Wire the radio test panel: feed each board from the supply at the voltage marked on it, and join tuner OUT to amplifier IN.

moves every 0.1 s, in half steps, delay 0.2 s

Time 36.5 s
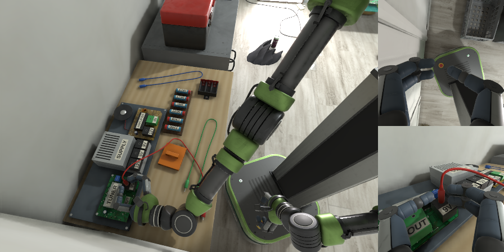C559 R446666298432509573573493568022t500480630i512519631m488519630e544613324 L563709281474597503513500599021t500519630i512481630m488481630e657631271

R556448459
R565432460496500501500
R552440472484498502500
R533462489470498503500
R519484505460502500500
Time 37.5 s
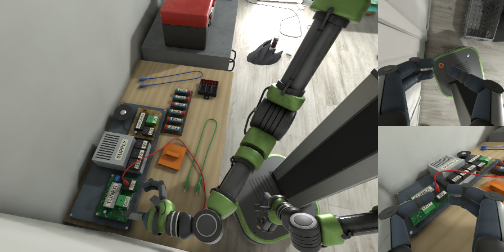C559 R461656290435533568575513565021t500480630i512519631m488519630e559625333 L563709280474597503513500599021t500519630i512481630m488481630e657631271

R530518508461522484500
R533518503461522484500
R536516500461522484500
R540514496463522483500
R543512493463522482500
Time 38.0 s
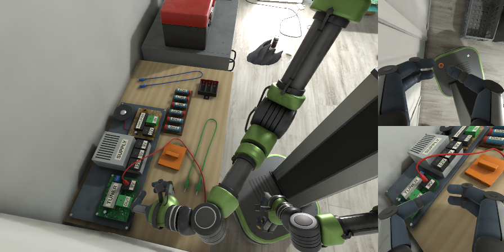C559 R467660291450559563585521548021t500480630i512519631m488519630e560626335 L563709280474597503513500599021t500519630i512481630m488481630e657631271

R547510491463522482500
R551510488462522480500
R554508485464522479500
R556508485464522479500
R560506485464522479500
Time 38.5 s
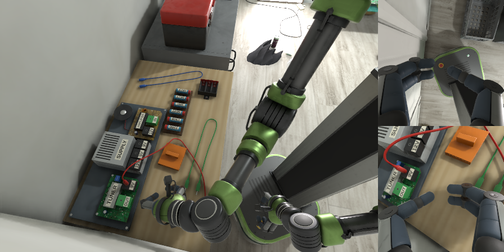C559 R479664289472583548595518525021t500480630i512519631m488519630e561628336 L563709280474597503513500599021t500519630i512481630m488481630e657631271

R562508484464522479500
R562508482464522479500
R562508482464522477500
R562510482464522477500
R562514480464520477500
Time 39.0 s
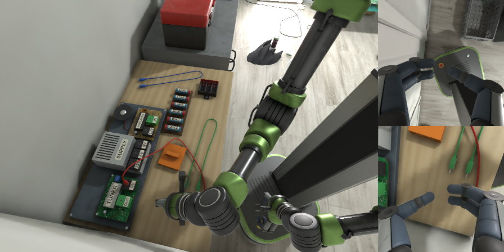C559 R491666284490595529599508507021t500480630i512519631m488519630e563629339 L563709280474597503513500599021t500519630i512481630m488481630e657631271

R560518481462520480500
R554522483461520486500
R545526487460520490500
R533526493463518498500
R524526496468514501500
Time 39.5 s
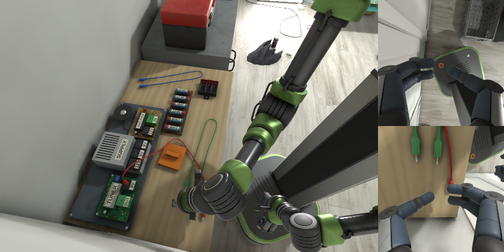C559 R505671279507600498599493490021t500480630i512519631m488519630e568633346 L563709280474597503513500599021t500519630i512481630m488481630e657631271

R516520500474512504500
R508516501481508505500
R504508501
R502504502494502503500
R502500502
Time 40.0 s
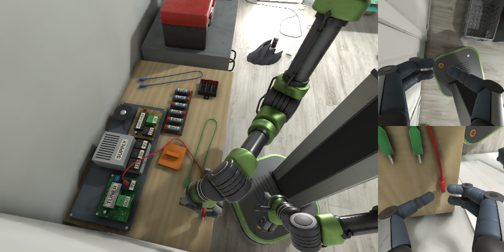C559 R508675278504598479598492483021t500480630i512519631m488519630e574636354 L563709281474597503513500599021t500519630i512481630m488481630e657631271

hold
hold
R504500501
R506506501
R506510501
R508512501500498500500
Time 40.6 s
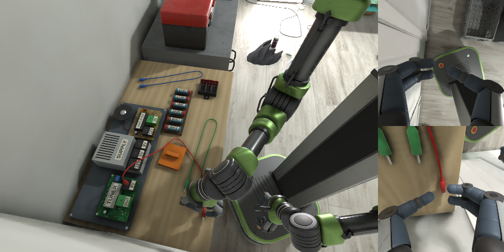C559 R508675278504598478598492483021t500480630i512519631m488519630e574636355 L563709281474597503513500599021t500519630i512481630m488481630e657631271

R508512501
R508512501
R505512503
R503512504
R501512504
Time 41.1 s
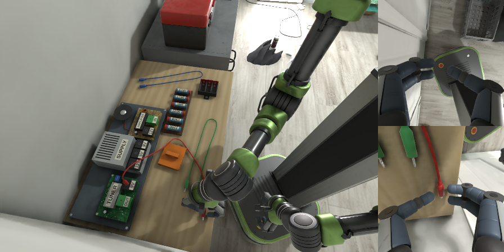C559 R510678278504598478598492483021t500480630i512519631m488519630e575636356 L563709281474597503513500599021t500519630i512481630m488481630e657631271

R503512504
R503510504
R502510502
R500508502
R500506500
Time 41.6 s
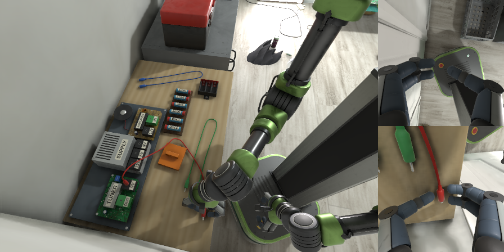C559 R510681278504598478598492483021t500480630i512519631m488519630e576636357 L563709281474597503513500599021t500519630i512481630m488481630e657631271

R502506502
Rt500499500
hold
Rt500499501
hold
Rt500501501i500496500m500497500
Rt500503501i500495500m500495500
Rt500504501i500495500
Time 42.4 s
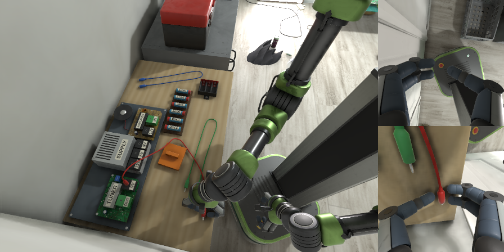C559 R510682278503598478598493484020t500481628i512519631m488519630e576636357 L563709281474597503513500599021t500519630i512481630m488481630e657631271

Rt500504501i500495500m500495500
Rt500504501i500495500m500495500
Rt500504501i500495500m500495500
Rt500504501i500495500m500495500
Rt500502499i500498499m500498499
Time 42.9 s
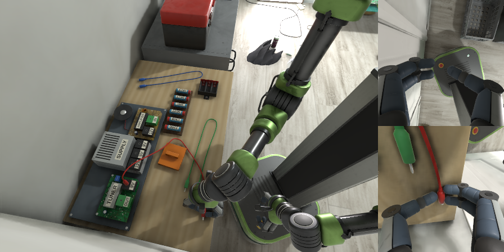C559 R510682278503598478598493484009t500486629i512512631m488513631e576636357 L563709281474597503513500599021t500519630i512481630m488481630e657631271

Rt500510493i500492495m500491495
Rt500518486i500486491m500485490
Rt500521483i500483489m500482488
Rt500519485
Rt500517487
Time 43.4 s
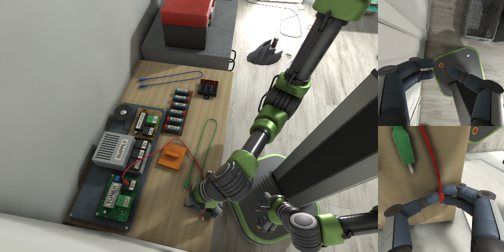C559 R510682278504598478598493484003t500490626i512510630m488511631e576636357 L563709281474597503513500599021t500519630i512481630m488481630e657631271

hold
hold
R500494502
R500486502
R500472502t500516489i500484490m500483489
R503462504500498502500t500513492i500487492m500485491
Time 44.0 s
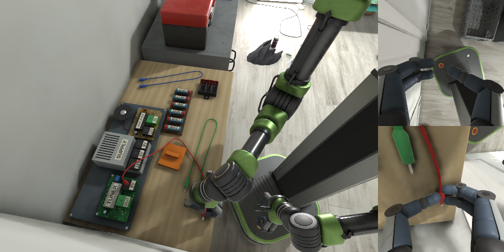C559 R510682279504598479598492483002t500491626i512509630m488511631e576636357 L563709281474597503513500599021t500519630i512481630m488481630e657631271

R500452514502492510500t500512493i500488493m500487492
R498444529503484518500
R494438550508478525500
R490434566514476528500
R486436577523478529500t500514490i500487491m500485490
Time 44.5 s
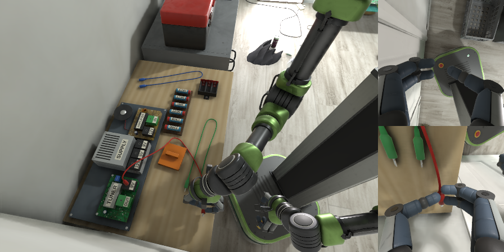C559 R509672281499598480599499489002t500491626i512509630m488511631e577637358 L563709280474597503513500599021t500519630i512481630m488481630e657631271

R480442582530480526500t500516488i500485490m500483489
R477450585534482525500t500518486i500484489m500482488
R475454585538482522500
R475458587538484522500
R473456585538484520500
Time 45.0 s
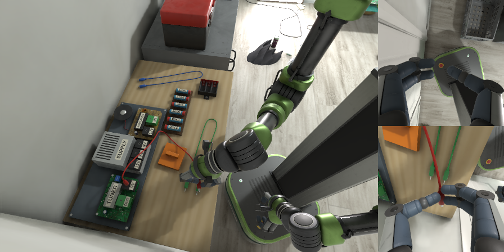C559 R505660299481598497598519508002t500491626i512509630m488511631e582638365 L563709281474597503513500599021t500519630i512481630m488481630e657631271

R471458586540484520500
R468458582540484520500
R468460578540484520500
R467462574540484520500
R464466568540486520500t500517488i500485490m500482489
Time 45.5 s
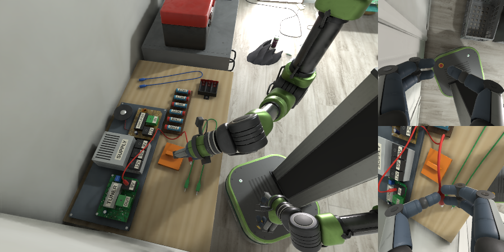C559 R497650318465591521592529527002t500491626i512509630m488511631e585638370 L563709281474597503513500599021t500519630i512481630m488481630e657631271

R463470562539486518500t500514491i500487492m500485491
R460476555539484518500t500512493i500488493m500486492
R458480545539484518500t500512492i500488492
R453488538539484518500
R450492528541484518500
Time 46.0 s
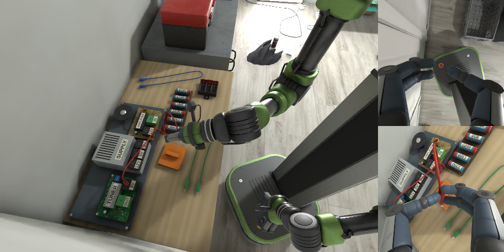C559 R488643332449576541583531546002t500491626i512509631m488511631e588638373 L563709281474597503513500599021t500519630i512481630m488481630e657631271

R447498520539482518500
R443504513539482518500t500514491i500487491m500485491
R438510506539480516500t500516489i500486490m500484490
R431516499539480516500t500514491i500487491m500485491
R428522491539480516500t500515489i500486490m500483490
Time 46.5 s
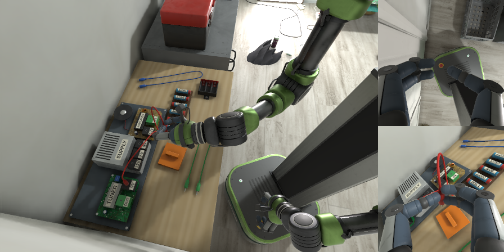C559 R476642337434553553572524565002t500491626i512509631m488511631e589638374 L563709281474597503513500599021t500519630i512481630m488481630e657631271

R425528487539478514500t500517487i500484489m500482488
R429534487538478512500t500518486i500483488m500481487
R434540490538476510500
R446540492534478509500
R461538496530480508500
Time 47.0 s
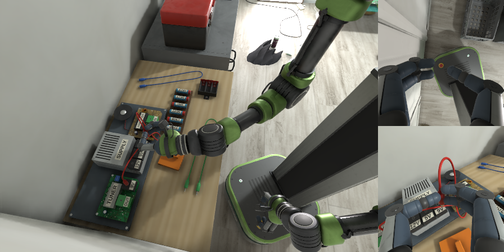C559 R458648335420527554558507581002t500491626i512508631m488511631e583638369 L563709281474597503513500599021t500519630i512481630m488481630e657631271

R476532500523484505500t500517488i500484489m500482489
R486526502517488503500t500514491i500487491m500485491
Rt500513492i500488492m500486491
R498506500504498501500
hold
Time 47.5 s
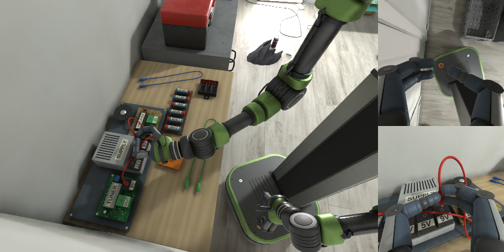C559 R452655334414516549548495587002t500491626i512508631m488511631e581638369 L563709281474597503513500599021t500519630i512481630m488481630e657631271

hold
hold
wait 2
R502500502500500502500
R504504501502500510500
R506510501504500516500
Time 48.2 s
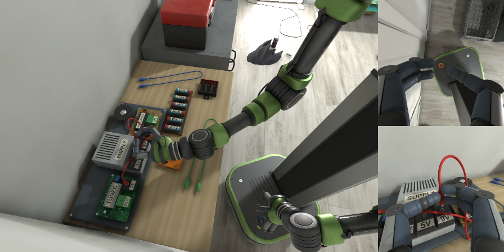C559 R452655334414515548548494587002t500491627i512508631m488511631e581638368 L563709281474597503513500599021t500519630i512481630m488481630e657631271

R508512501505500519500
R510514498505498519500
R504512497
R500510500501498508500
R494506503
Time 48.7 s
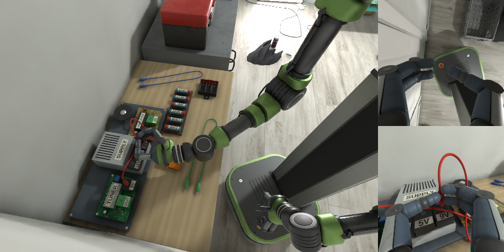C559 R453657334413503548548497587002t500491627i512508631m488511631e581638368 L563709281474597503513500599021t500519630i512481630m488481630e657631271

R495506505
R496504503
R500504502
R502504502
R504504499
